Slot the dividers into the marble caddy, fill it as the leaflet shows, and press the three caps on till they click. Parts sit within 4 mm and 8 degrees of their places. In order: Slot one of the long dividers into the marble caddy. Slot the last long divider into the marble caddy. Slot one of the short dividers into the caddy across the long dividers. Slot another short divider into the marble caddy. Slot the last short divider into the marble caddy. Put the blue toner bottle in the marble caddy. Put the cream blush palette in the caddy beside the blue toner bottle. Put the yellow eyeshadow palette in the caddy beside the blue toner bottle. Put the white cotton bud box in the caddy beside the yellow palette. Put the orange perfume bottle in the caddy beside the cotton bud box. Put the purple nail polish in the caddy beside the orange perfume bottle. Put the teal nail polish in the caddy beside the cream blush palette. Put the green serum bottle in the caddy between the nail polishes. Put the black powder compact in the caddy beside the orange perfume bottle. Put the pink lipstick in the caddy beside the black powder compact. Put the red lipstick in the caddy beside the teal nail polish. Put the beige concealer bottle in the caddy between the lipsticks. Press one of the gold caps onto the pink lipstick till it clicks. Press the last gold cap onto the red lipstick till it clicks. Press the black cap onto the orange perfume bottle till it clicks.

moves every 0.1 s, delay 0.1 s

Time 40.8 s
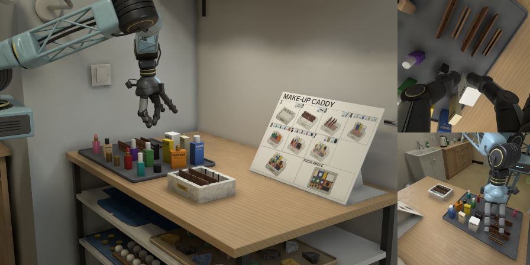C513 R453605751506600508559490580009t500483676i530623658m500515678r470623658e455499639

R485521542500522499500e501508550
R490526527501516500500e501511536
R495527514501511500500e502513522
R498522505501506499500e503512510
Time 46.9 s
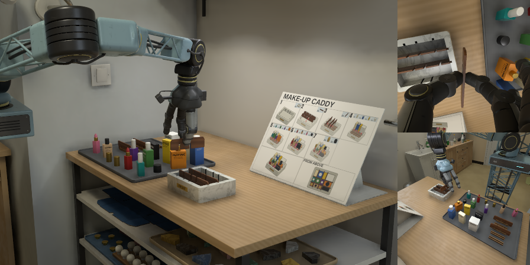C513 R492602652495599510458489590000t500488675i530595676m500509678r470595676e424516555

R517513456499489499500e489514485
R513519469499492500500e494515490
R509522480499494500500e498512495
R504520490499496499500e500509498
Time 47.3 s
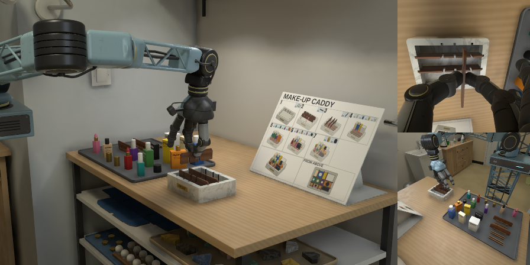C513 R497609637493599509446489584000t500488675i530595676m500509678r470595676e421523550

R502514497e501507499
R500507500
R500502500500500500500
hold
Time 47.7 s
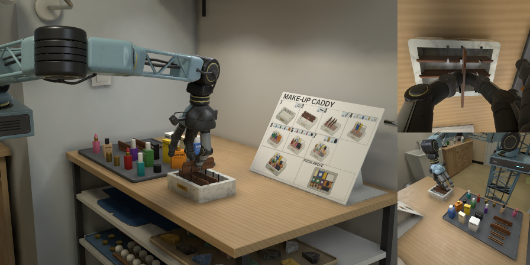C513 R498613636494599508445490583000t500488675i530595676m500509678r470595676e421525549

hold
R500502500501500499500
R501504499503500499500
R501505498506500499500
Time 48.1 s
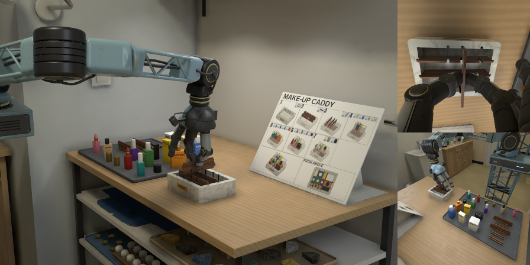C513 R498614636495599511445488582000t500488675i530595676m500509678r470595676e420526548

R501506497508500499500
R500505497508500499500
R500503498506500499500
R500502499504499499500
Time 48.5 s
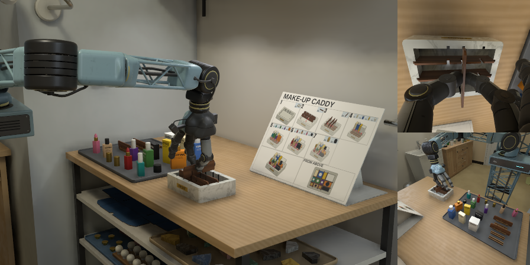C513 R498616635496598521444481581000t500488675i530595676m500509678r470595676e416532543

R500501499502498499500
R501501498501498499500
R501500499499498500500
R500501501496499502500
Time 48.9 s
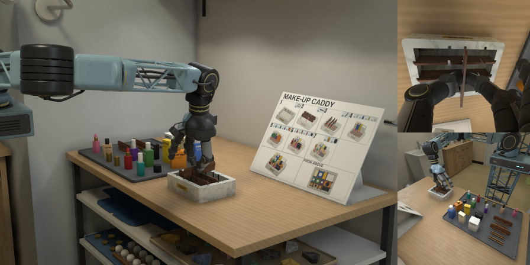C513 R498616634496597522442480579000t500488675i530595676m500510678r470595676e415533543

R500503503493500503500e514492513
R500503503494501503500
R500502502496501503500
R501500500498502502500
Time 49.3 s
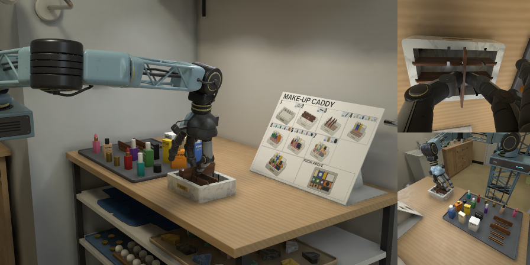C513 R498618635492599515443483581000t500488675i530595676m500509678r470595676e420530547

R501500500499503501500
R500500499499503500500
R500500499498503499500
R500501501496501498500
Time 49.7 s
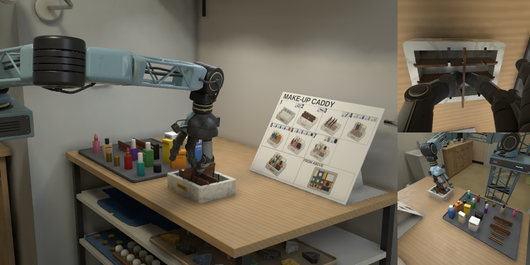C513 R499618635492599513447485583000t500488675i530595676m500510678r470595676e421529548

R499501503495499497500
R499502504495498497500e505495505
R498502503495498498500
hold
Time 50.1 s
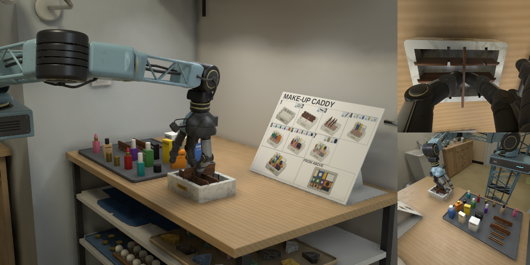C513 R498619636496600505444493583000t500488675i530595676m500509678r470595676e423526550

hold
hold
R500504500
R500509500
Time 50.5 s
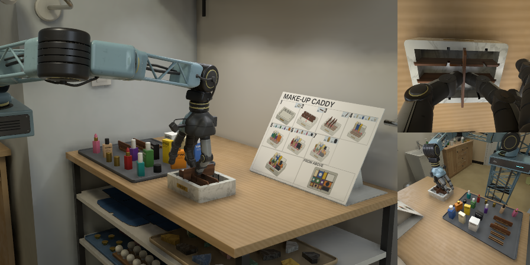C513 R498619636496600505444493583000t500488675i530595676m500509678r470595676e423526550

R500511500
R500509500
R500506500
R500504500
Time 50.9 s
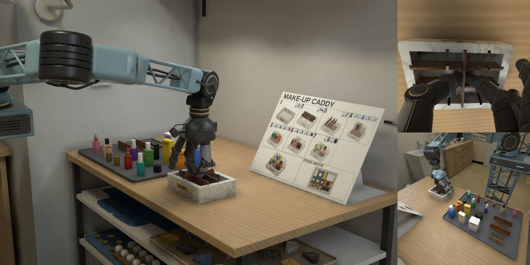C513 R498623636496600505444493583000t500488675i530595676m500510678r470595676e424528551

hold
hold
hold
Rt500506497m500490496
Rt500501500m500499500
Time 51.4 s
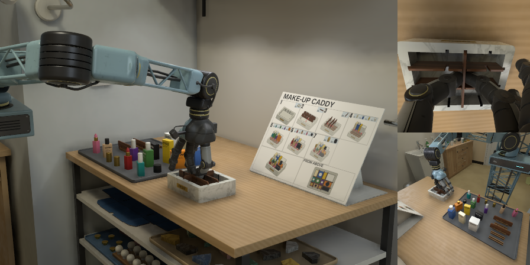C513 R498624636496600505444493583000t500488675i530595676m500510678r470595676e424528551

Rt500499500m500501500
Rt500499500
Rm500500499
Rt500499499m500500499
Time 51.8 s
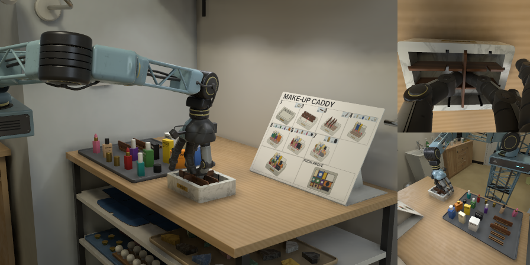C513 R498624636496600505444493583002t500486676i530595676m500512679r470595676e424528551

Rt500496499m500504499
Rt500495500
Rt500496500
Rt500499501i500514492r500514492
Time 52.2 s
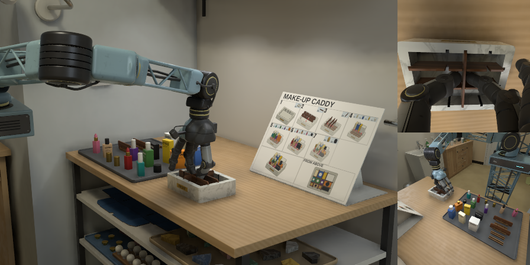C513 R498624636496600505444493583009t500483675i530595676m500515678r470595676e424528551

Rt500500501i500522487r500522487
Ri500523486r500523486
Ri500516489r500516489
Ri500510492r500510492
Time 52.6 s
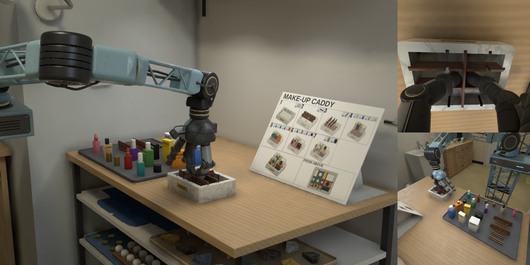C513 R498624636496600505444493583010t500482676i530620661m500516678r470620661e424528551

hold
R500496500
R500489500i500502498r500502498e498497499
R499479503500499500500e497491499
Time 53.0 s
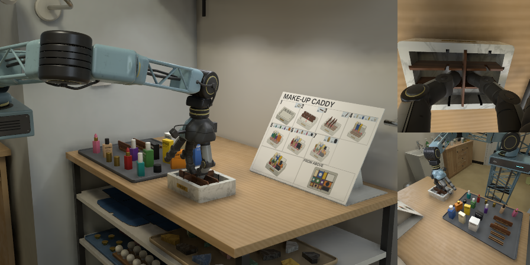C513 R498621636496600505444493583010t500482676i530624658m500516678r470624658e423527550

R497471507500496500500e499486502
R492469519500493500500i500502498r500502498e503485506
R485474534500490500500i500503497r500503497e509487512
R480480546500486500500e515489518
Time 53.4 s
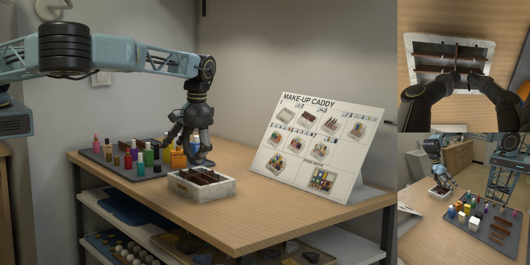C513 R495609645496600505436494577010t500482676i530622659m500516678r470622659e425521553

R476488553500484501500e520493523
R475494556501482501500e524498528
R475498557501480501500e526502531
R475498556501479501500e527504534
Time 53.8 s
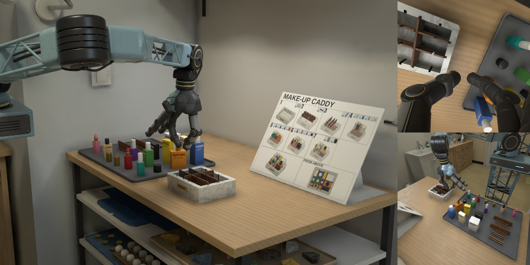C513 R484606668494600504418493557010t500482676i530622659m500516678r470622659e434519565

R475499556501478501500e527503537
R476499556501477501500e527503541
R475499557501477501500e526505542
R475499557501477501500e525506544
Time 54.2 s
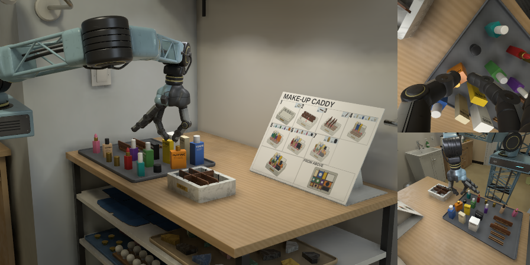C513 R474605693492600502404492526010t500482676i530622659m500516678r470622659e446520582

R475499556500477501500e524505548
R475499556500477500500e522505551
R475499557501477500500e520506554
R475499557501478501500e517504554
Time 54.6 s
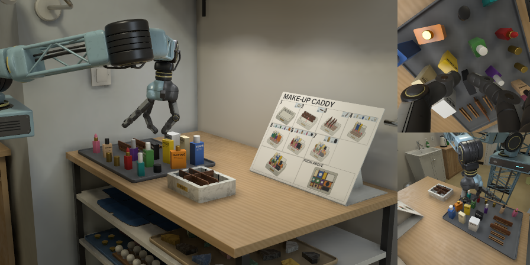C513 R462605721491600498401491486010t500482676i530622659m500516678r470622659e456523605

R475499556501479501500e514504557
R475500556500480500500e512507558
R475503556500481500500e509507560
R477510553501484501500e506510555
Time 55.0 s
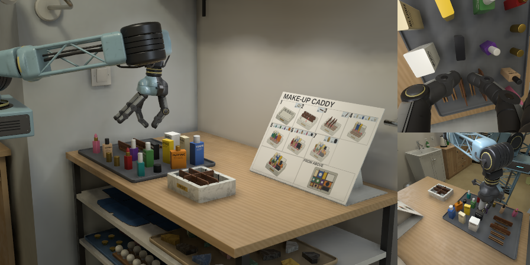C513 R452605743491599495409490461010t500482676i530622659m500516678r470622659e462525631

R480517546501486500500e503513549
R485523534501489500500e501514539
R491528521501493500500e501517524
R496526510501496500500e501516512
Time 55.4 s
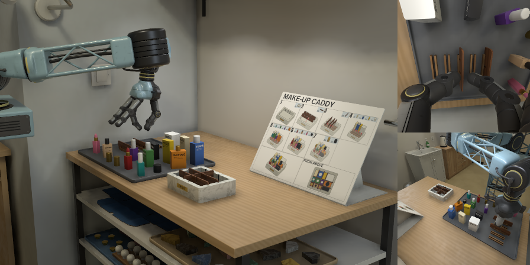C513 R445615759491599494417489446010t500482676i530622659m500516678r470622659e463531648

R499520502e501512503
R499512500e501508499
R500505499
hold
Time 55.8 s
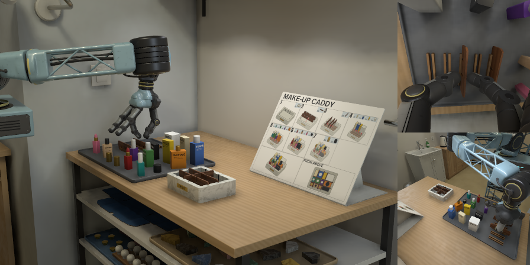C513 R445621759491599494418489444010t500482676i530622659m500516678r470622659e463535650

hold
hold
R497502499m500499501
R495505498
R496506498m500499500
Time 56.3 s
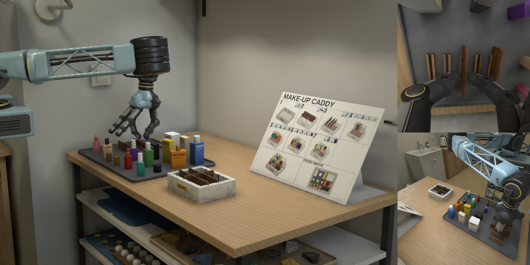C513 R444622759491599494418490444010t500482676i530622659m500516678r470622659e463535649

R498505499
R500508500
R500511500
R500510500e500507501
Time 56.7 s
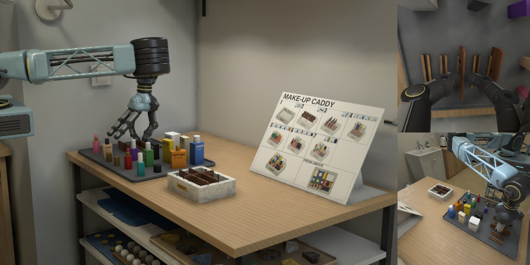C513 R444625759491599494418490444009t500482676i530622659m500515678r470622659e463536649

R500506500e500505501
Re500502501
R500500500
hold
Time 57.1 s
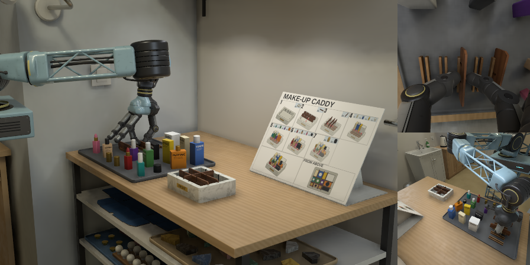C513 R443627759491599494418490444009t500482676i530622659m500515678r470622659e463538650

hold
Rt500502500i500503497m500499500r500503497
Rt500506500m500496500
hold
Rt500506500i500503497m500496500r500503497
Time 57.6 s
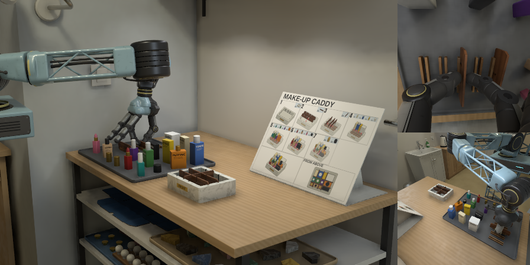C513 R443627759491599494418490444003t500486676i530622660m500512678r470622660e463538649

Rt500501500m500499500
Rt500505498i500502498m500493497r500502498
Rt500509496i500499501m500486494r500499501
Rt500513494i500495504m500481491r500495504
Ri500492506r500492506
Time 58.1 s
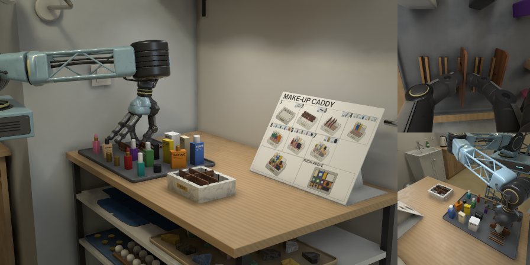C513 R444627759491599494418490444000t500488676i530619662m500510677r470619662e463538649

R500499499t500513494i500492506r500492506
R500492499i500492506r500492506
R500482499i500492505r500492505e500493497
R500471497500502500500i500494504r500494504e499485496
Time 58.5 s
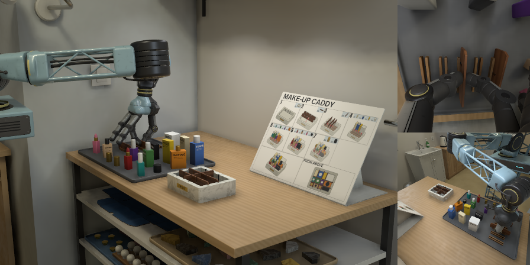C513 R444624759491599494418490444000t500488676i530609669m500510677r470609669e463536649

R503465492500505500500i500498501r500498501e499481488
R510463478500510500500i500497502r500496502e498477473
R517465462500514500500e497477458
R522473450499517500500e496484445
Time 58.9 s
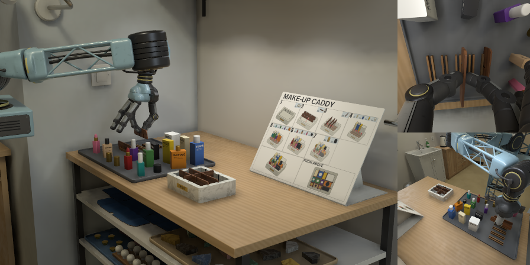C513 R447610752491600496412490454000t500488676i530606672m500510677r470605672e462526637

R524482444499519501500r500496502e493488439
R526491442500521501500e489489436
R526494441500523500500r500496502e486492437
R526494440499525500500e483493440
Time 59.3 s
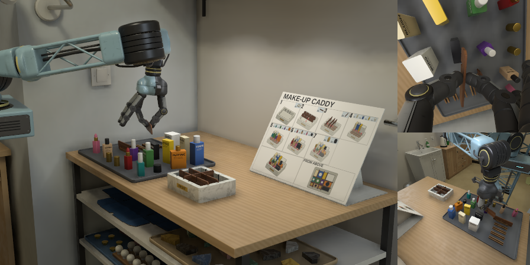C513 R457603728490600499402490482000t500488676i530604673m500510677r470600674e458522610

R526495441499525501500r500497501e480493443
R526495441499526501500e477492445
R526495441499526500500r500497501e474492447
R526495441499526500500e472493449
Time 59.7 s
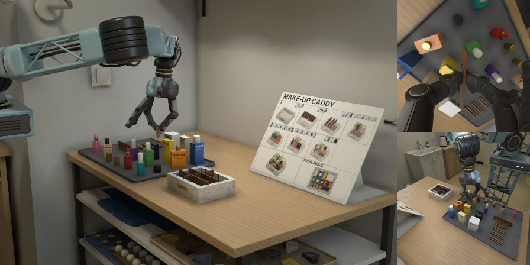C513 R468601702490599503403490521000t500488676i530603673m500510677r470597675e447519585

R526495441500525500500e471493454
R526494441500524500500e470493457
R525495441499523500500e470494461
R526497442499522500500e471496465
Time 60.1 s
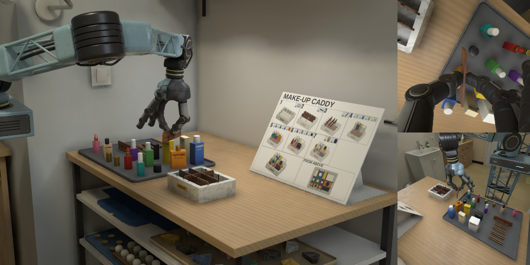C513 R481598672492599507420490559000t500488676i530603673m500510677r470596676e434516565

R526501443499520500500e473498469
R523509447499517500500e477502474
R520518454499515500500e482507479
R514525470500511500500e490513486
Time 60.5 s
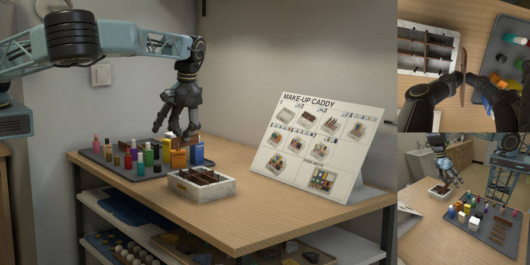C513 R490601651493599508437489577000t500488676i530603673m500510677r470596676e424518553

R507529484500507500500e497514493
R502525494499503499500e500511497
R500517499499501499500
R500508501
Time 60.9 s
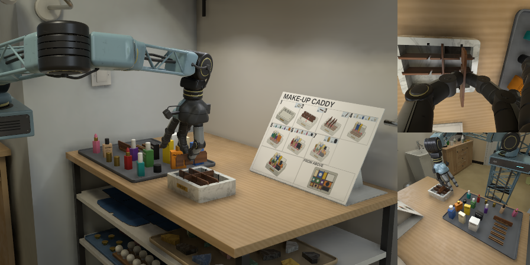C513 R493612645494599509445489583000t500488676i530603673m500510677r470596676e423523551

hold
hold
hold
hold
R500501498505500501500
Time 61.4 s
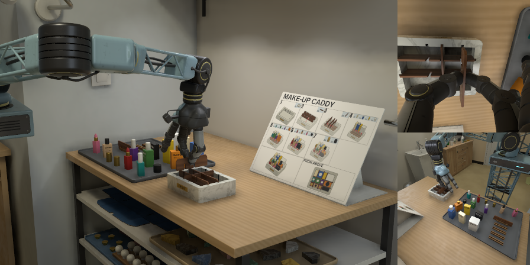C513 R493613645494599509445490583000t500488676i530603673m500510677r470596676e423523551

R501503496510500502500
R501506496511500502500
R501506497510500500500
R500505498508500499500e488522487
